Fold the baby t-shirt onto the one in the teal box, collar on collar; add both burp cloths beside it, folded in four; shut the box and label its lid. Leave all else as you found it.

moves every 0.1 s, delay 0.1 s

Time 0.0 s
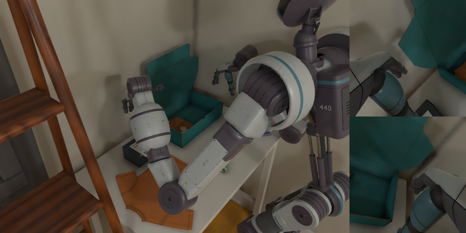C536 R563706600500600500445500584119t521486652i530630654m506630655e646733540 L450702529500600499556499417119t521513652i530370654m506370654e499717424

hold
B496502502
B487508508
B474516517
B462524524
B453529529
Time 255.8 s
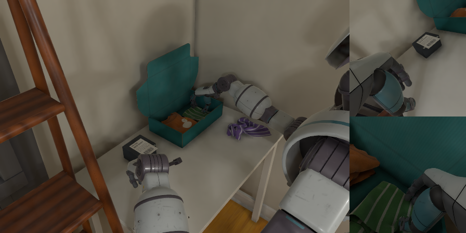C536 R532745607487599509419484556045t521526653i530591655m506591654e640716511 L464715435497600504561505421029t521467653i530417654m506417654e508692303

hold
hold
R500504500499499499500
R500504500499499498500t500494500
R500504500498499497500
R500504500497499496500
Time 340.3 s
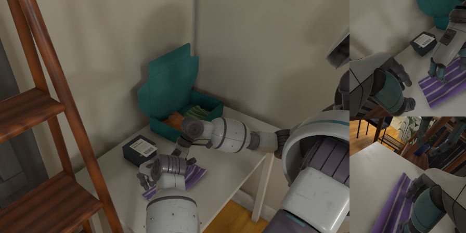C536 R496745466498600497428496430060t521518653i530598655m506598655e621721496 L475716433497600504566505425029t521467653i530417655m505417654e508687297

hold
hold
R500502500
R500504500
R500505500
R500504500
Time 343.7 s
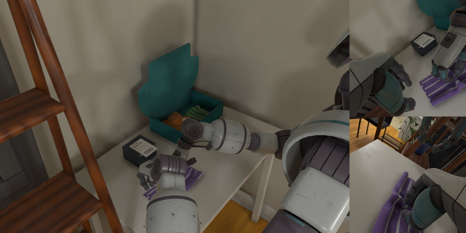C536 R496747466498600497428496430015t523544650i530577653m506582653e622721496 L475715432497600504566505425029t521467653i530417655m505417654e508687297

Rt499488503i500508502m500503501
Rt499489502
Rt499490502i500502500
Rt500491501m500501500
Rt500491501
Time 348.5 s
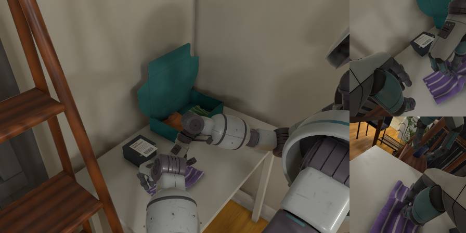C536 R496739466498600497428496430000t523551652i531570655m506566653e619719498 L475716433497600504566505425029t521467653i530417655m505417654e508687297

R500494500
hold
hold
R500494501
R500488501500501500500
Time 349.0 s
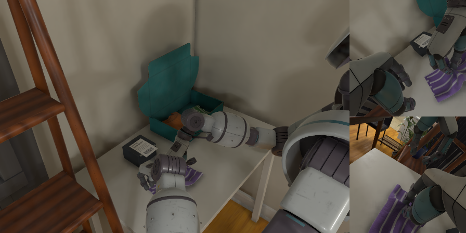C536 R496735466498600497428496430000t523551652i531570655m506566653e619718499 L475716433497600504566505425029t521467653i530417655m505417654e508687297

R501480501500502500500
R502476502500502500500
R501474503500502500500
R502475504500502500500e493496503
R502477505500503500500
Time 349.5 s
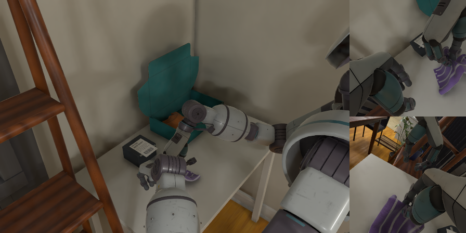C536 R497722467497600497426496433000t523551652i531570655m506566653e616716501 L475716433497600504566505425029t521467653i530417655m505417654e508687297

R503479505500503499500
R503481506500502499500
R503483507500503500500
R503485508500506500500
R504486508500510500500
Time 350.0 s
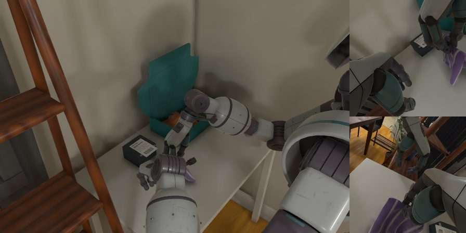C536 R498713470497600497422496437000t523551652i531570655m506566653e615714503 L475716433497600504566505425029t521467653i530417655m505417654e508687297

R506487510500512500500
R507487512500513500500
R508488515500513500500
R508489517500513500500
R509490519501512500500
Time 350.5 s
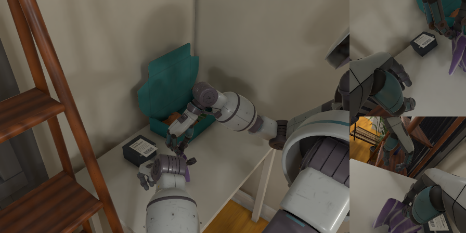C536 R502706477497600498409496458000t523551652i531570655m506566653e619714505 L475716432497600504566505425029t521467653i530417655m505417654e508687297

R510490520500512500500
R512491521500513500500
R512493523500513499500
R512494525500513499500
R512495524501512500500
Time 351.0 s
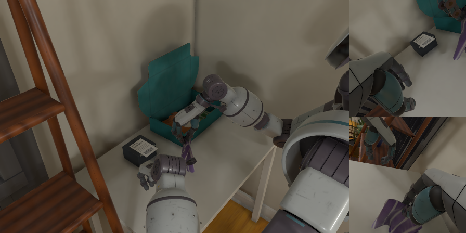C536 R508702488497600498402497478000t523551652i531570655m506566653e624715508 L475715432497600504566505425029t521467653i530417655m505417654e508687297

R511497520501510500500e512503501
R508499515500508500500
R504500508
hold
hold
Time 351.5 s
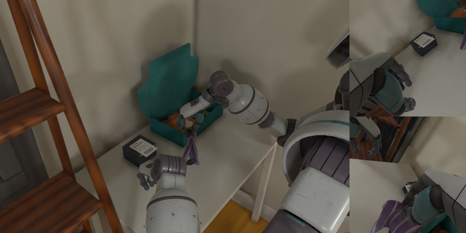C536 R512701496496600499400496492000t523551652i531570655m506566653e629716508 L475716432497600504566505425029t521467653i530417655m505417654e508687297

hold
hold
hold
hold
hold
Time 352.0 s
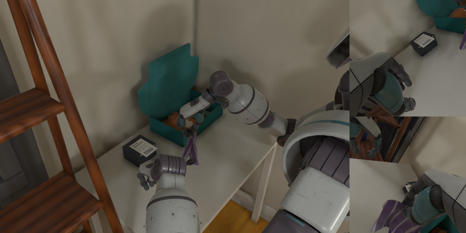C536 R512701496496600499400496492000t523551652i531570655m506566653e629716509 L475716433497600504566505425029t521467653i530417655m505417654e508687297

hold
hold
hold
hold
hold
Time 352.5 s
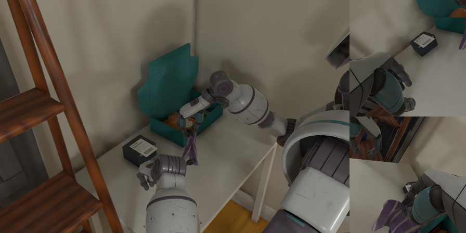C536 R512701496496600499400496492000t523551652i531570655m506566653e629716509 L475716433497600504566505425029t521467653i530417655m505417654e508687298

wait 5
R503500505500502500500
R507500511500505500500
R511500518501508500500
R513501523501510501500
R514501525500510501500
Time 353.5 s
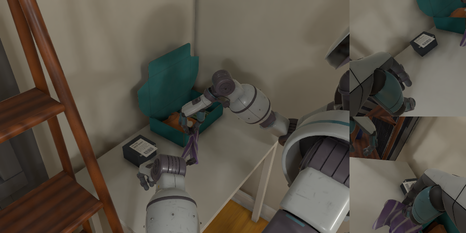C536 R515701500496600500400496498000t523551652i531570655m506566653e632716509 L475716432497600504566505425029t521467653i530417655m505417654e508687297

R515501525500510501500
R515500526501511500500
R515502525500511500500
R514501525500510501500
R514501525501510501500
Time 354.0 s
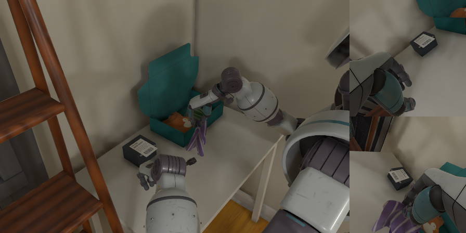C536 R523701513495600501402495518000t523551652i531570655m506566653e641717511 L475716432497600504566505425029t521467653i530417655m505417654e508687297

R514500525501511500500
R514500525501511500500
R514501525501511501500
R515502524500510501500
R515501525500510501500
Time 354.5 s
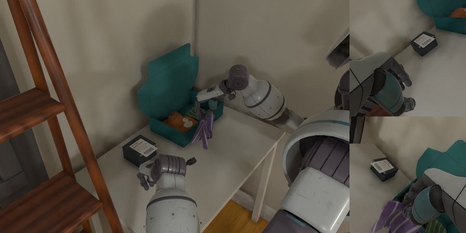C536 R532702528493600502408493538000t523551652i531570655m506566653e651717511 L475716433497600504566505425029t521467653i530417655m505417654e508687297

R514500525501510500500
R514501525501511500500
R514501524501511500500
R512500519500508500500
R508500514500506500500
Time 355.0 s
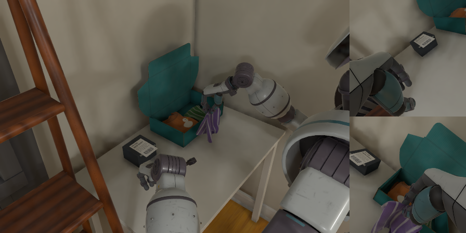C536 R539702540493600504416492553000t523551652i531570655m506566653e656717511 L475716433497600504566505425029t521467653i530417655m505417654e508687297

R504500508
R501500502501501500500
R500500500
hold
hold
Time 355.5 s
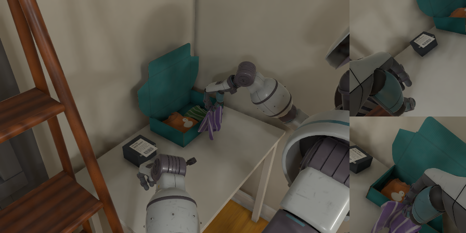C536 R541702543493600505419492558000t523551652i531570655m506566653e658717512 L475716433497600504566505425029t521467653i530417655m505417654e508687297

hold
hold
hold
hold
Re494506492
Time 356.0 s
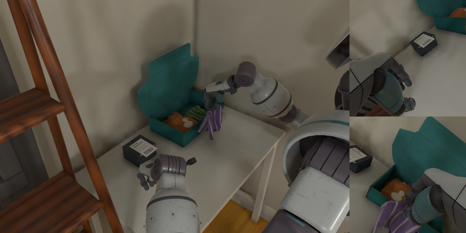C536 R541702543493600505419492558000t523551652i531570655m506566653e658717512 L475716433497600504566505425029t521467653i530417655m505417654e508687298

Re487512482
Re482516476
Re480515475
Re479514475
Re478512475
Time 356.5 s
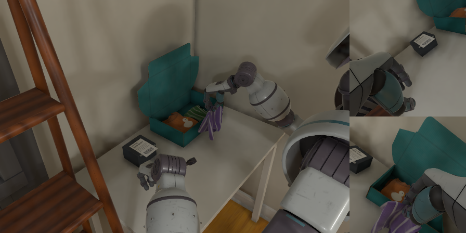C536 R541702543493600504419492558000t523551652i531570655m506566653e651723503 L475716432497600504566505425029t521467653i530417655m505417654e508687298

Re481510478
hold
hold
hold
hold
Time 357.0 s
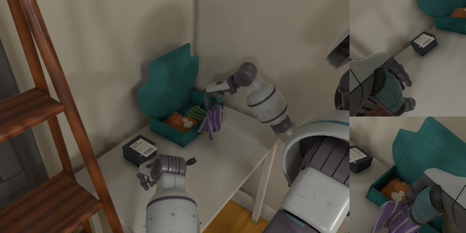C536 R541702543493600505419492557000t523551652i531570655m506566653e643727495 L475716432497600504566505425029t521467653i530417655m505417654e508687298

hold
hold
hold
R503500505500501500500
R506500510
R509501516499501500500
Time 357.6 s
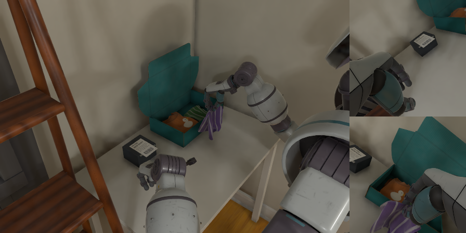C536 R542702545493600505419492558000t523551652i531570655m506566653e644727495 L475716432497600504566505425029t521467653i530417655m505417654e508687297

R511502520499502499500
R512502522
R512501522500502499500
R513501522500502500500
R513501522500502500500e505498505
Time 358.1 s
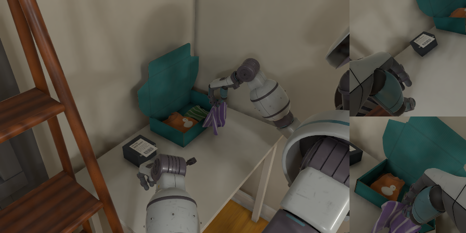C536 R548703555495600504421493561000t523551652i531570655m506566653e647725499 L475716433497600504566505425029t521467653i530417655m505417654e508687297

R513502522500502499500
R512501522500502499500
R512501522500502499500
R512501521500502499500
R510501518500502499500
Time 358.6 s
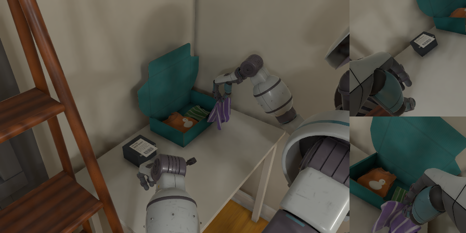C536 R556704568496600503423495564000t522551652i531570655m506566653e652723503 L475716433497600504566505425029t521467653i530417655m505417654e508687297

R507501513
R503500506500501500500
R501500501
R500500500
hold
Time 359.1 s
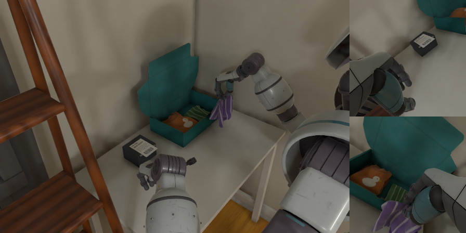C536 R558704571496600503424495565000t522551652i531570655m506566653e653722504 L475716433497600504566505425029t521467653i530417655m505417654e508687297

hold
hold
hold
hold
hold
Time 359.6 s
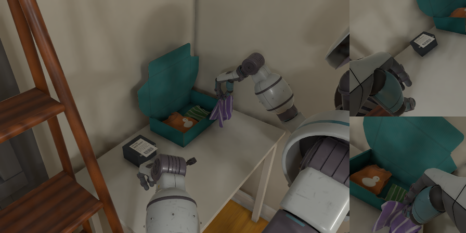C536 R558704571496600503424495565000t522551652i531570655m506566653e653722504 L475716433497600504566505425029t521467653i530417655m505417654e508687297

hold
hold
hold
hold
hold
hold
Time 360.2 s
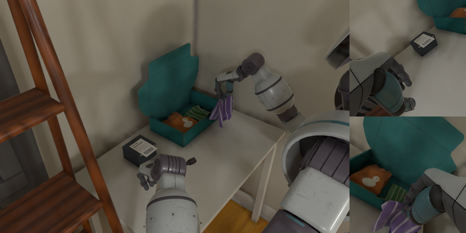C536 R558704571496600503424495565000t522551652i531570655m506566653e653722504 L475716433497600504566505425029t521467653i530417655m505417654e508687297

hold
R507498494
R516495487
R527491478
R532491475
R522507483
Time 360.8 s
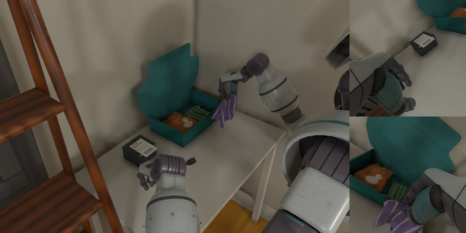C536 R566701564496600504424495565000t522551652i531570655m506567653e660724500 L475716433497600504566505425029t521467653i530417655m505417654e508687297

R505521496
R484510512e487499502
R473489522
R491490508
R514506488
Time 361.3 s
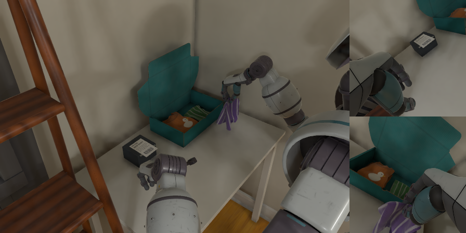C536 R564703566496600503424495565000t522551652i531570655m506567653e657724501 L475715433497600504566505425029t521467653i530417655m505417654e508687297

R511507491
R494498506
R488497510
R492501505
R498501501
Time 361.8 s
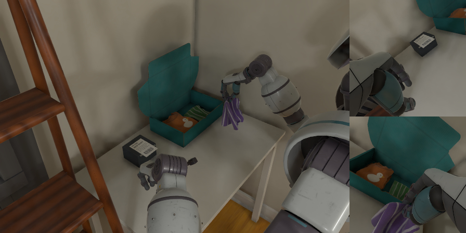C536 R564703566496600503424495565000t522551652i531570655m506567653e658724501 L476715432497600504566505425029t521467653i530417655m505417654e508687297

hold
hold
hold
hold
hold
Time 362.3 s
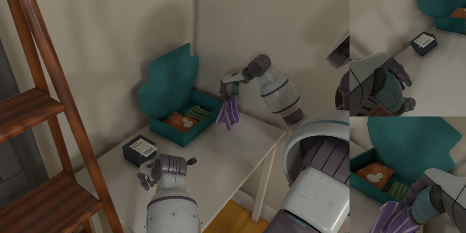C536 R564704566496600503424495565000t522551652i531570655m506567653e658724501 L475715432497600504566505425029t521467653i530417655m505417654e508687297

hold
hold
hold
hold
R500500500
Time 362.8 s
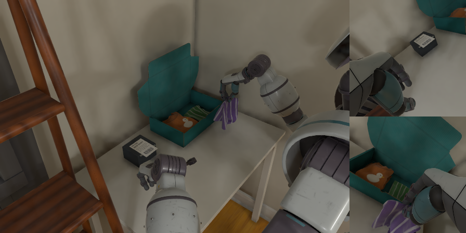C536 R564704566496600503424495565000t522551652i531570655m506567653e657724501 L475715432497600504566505425029t521467653i530417655m505417654e508687297

hold
hold
hold
hold
hold
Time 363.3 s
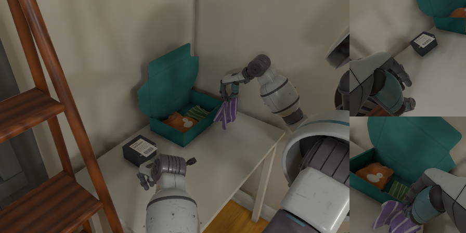C536 R564704566496600503424495565000t522551652i531570655m506567653e658724501 L475716432497600504566505425029t521467653i530417655m505417654e508687297

hold
hold
hold
hold
hold
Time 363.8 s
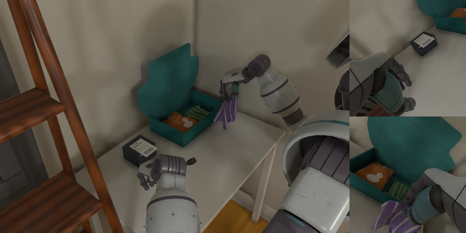C536 R564704566496600503424495565000t522551652i531570655m506567653e658724501 L475716433497600504566505425029t521467653i530417655m505417654e508687297

hold
hold
hold
hold
hold
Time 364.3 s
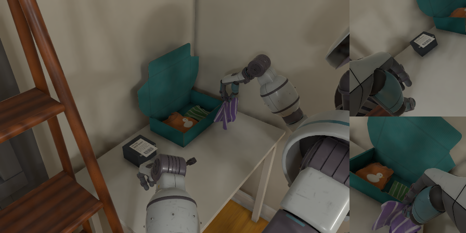C536 R564704566496600503424495565000t522551652i531570655m506567653e658724501 L475716433497600504566505425029t521467653i530417655m505417654e508687297

hold
hold
hold
hold
hold
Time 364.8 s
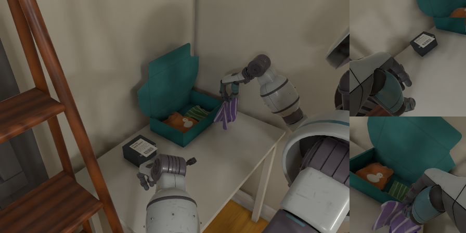C536 R564704566496600503424495565000t522551652i531570655m506567653e658724501 L475716433497600504566505425029t521467653i530417655m505417654e508687297

hold
R497500503
R493501506499500500500
R489502510499500499500
R486503513
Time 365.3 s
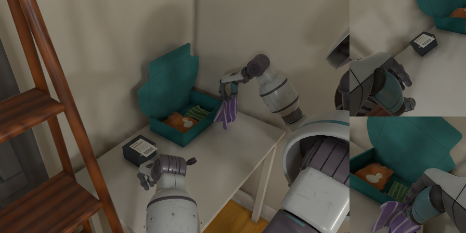C536 R563704567496600503424495565000t522551652i531570655m506567653e656724502 L475715432497600504566505425029t521467653i530417655m505417654e508687297

R485503514499500499500
R484503513499500499500
R484503513
R484503513500500499500
R484504512
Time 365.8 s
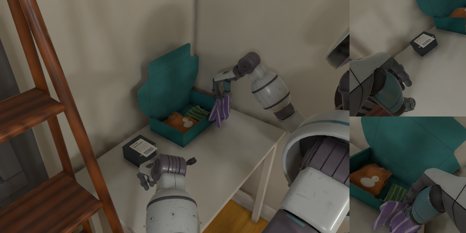C536 R554706575499600501424499565000t522551652i531570655m506567653e648720508 L475716433497600504566505425029t521467653i530417655m505417654e508687298

R484504512500500500500
R484505513500500500500
R484505513500500500500
R485506512
R485506511500500500500
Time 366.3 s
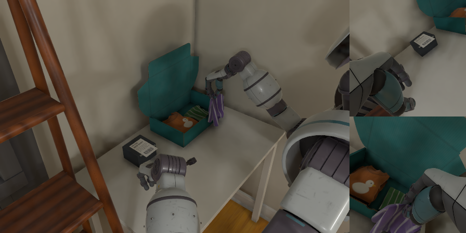C536 R546708582500600500424500565000t522551652i531570655m506567653e642716511 L475716433497600504566505425029t521467653i530417655m505417654e508687298

R486507511
R486507511500500500500e487497501
R487508511
R487509510
R488510510
